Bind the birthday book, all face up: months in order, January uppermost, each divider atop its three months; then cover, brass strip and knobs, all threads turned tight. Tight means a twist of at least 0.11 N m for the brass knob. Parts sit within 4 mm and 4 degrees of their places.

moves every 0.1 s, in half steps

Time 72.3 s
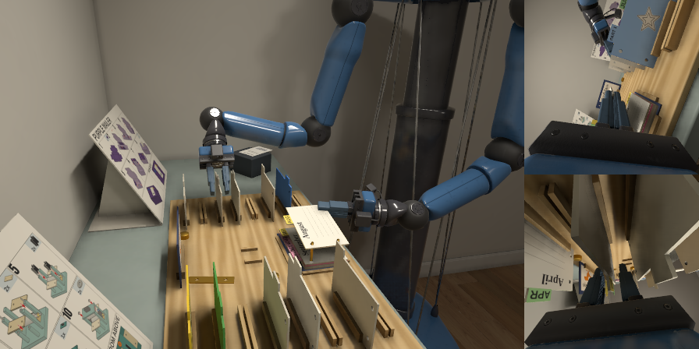C520 R470598468515570430598500521028e540567521 L533600451400496509497599512002e660570473

L502530500
L500536500
L500532500
L500522500
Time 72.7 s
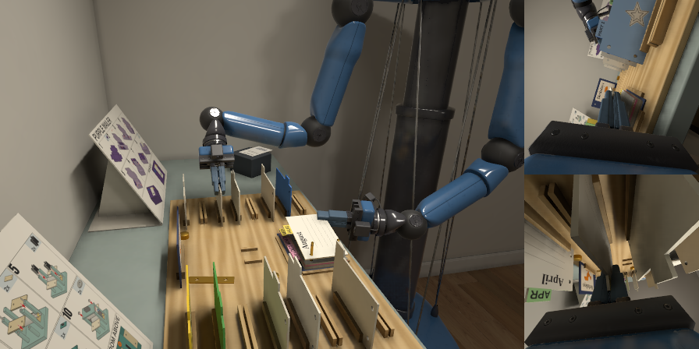C520 R470598468515570430598500521007e540567521 L533607451400496509497599513002e657570472

hold
hold
hold
L502500500500500500514
hold
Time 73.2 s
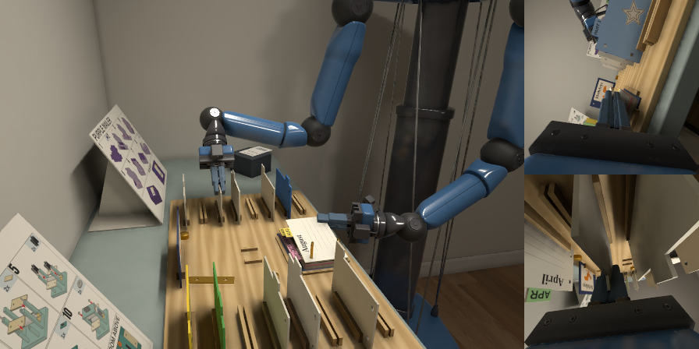C520 R470598468515570430598500521007e540567521 L534608451400496509498599513002e656570471

L500500500
hold
hold
hold
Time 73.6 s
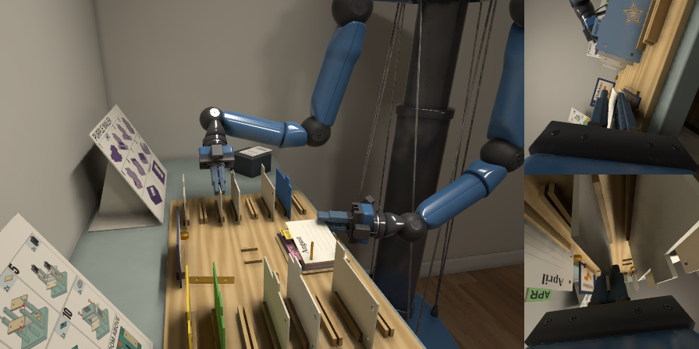C520 R470598468515570430598500521007e540567521 L533608451400496509498599513016e656570471

R502490500 L501500506
R502474500 L500500518
R499454494498502498500 L498500528
R498438483497504495500 L499500535
